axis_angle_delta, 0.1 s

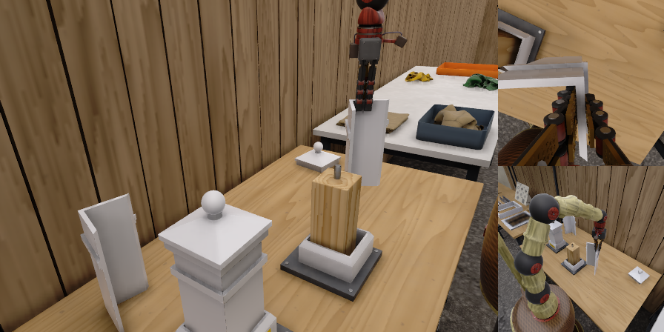R 544 115 1106, 1 -1 -100, 61 -79 1, 9. Base. Camera 21 1013 1388, 68 -60 -42, -68 -74 -5

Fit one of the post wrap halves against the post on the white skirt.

position: -3.1 2.7 1.5; rotation: 0.02 0.01 -1.00 19.0; gripper: 0.0
